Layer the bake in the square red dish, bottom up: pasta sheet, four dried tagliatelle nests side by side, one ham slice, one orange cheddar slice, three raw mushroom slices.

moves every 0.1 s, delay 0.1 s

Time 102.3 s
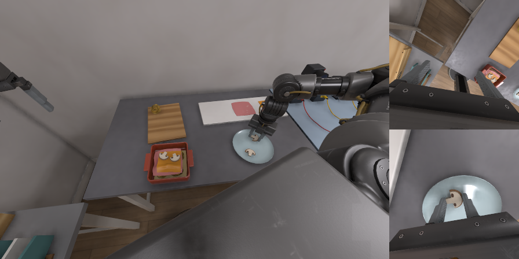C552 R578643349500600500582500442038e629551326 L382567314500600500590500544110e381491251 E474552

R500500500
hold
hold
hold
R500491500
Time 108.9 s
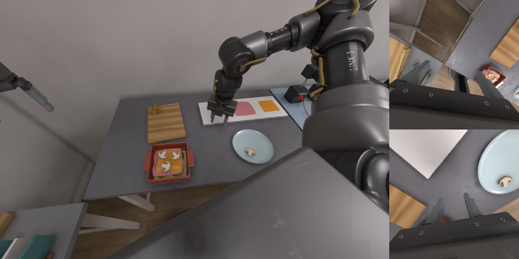C552 R527617352499600499592500460046e583522351 L382567314500600500590500544110e381491251 E474552

R499500500
hold
hold
hold
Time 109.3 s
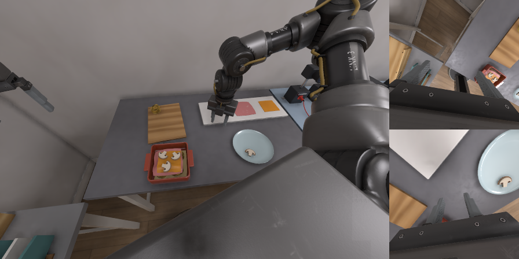C552 R527617352500600500592500460046e583522351 L382567314500600500590500544110e381491251 E474552

hold
hold
hold
hold
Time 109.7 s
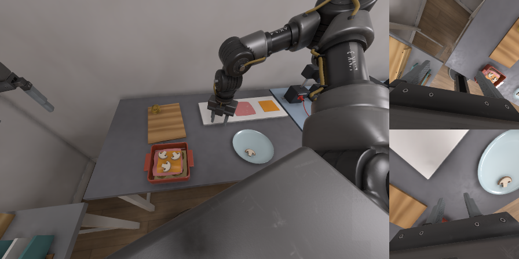C552 R527617352500600500592500460046e583522351 L382567314500600500590500544110e381491251 E474552

hold
hold
hold
hold
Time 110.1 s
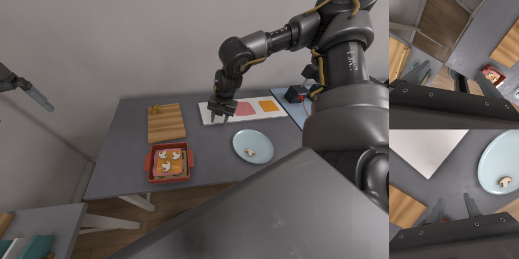C552 R527617352500600500592500460046e583522351 L382567314500600500590500544110e381491251 E474552

done
